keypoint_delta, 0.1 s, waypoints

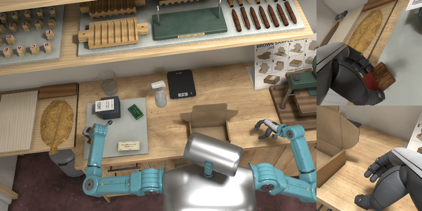R 420 1544 770, -49 87 -8, -15 0 99, 40, tips 15 20 124, 21 74 126, 4 75 125. L -502 1587 801, 0 100 0, 89 0 -46, 40, tips 15 -17 124, 21 -72 125, 4 -72 125. Base. Camera 1676, -7 84 53, 100 8 0

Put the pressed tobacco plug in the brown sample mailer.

R500500500502501496500501505t500500500 L522493500486499503516500496t501486498i500510498m500505499 B500500500
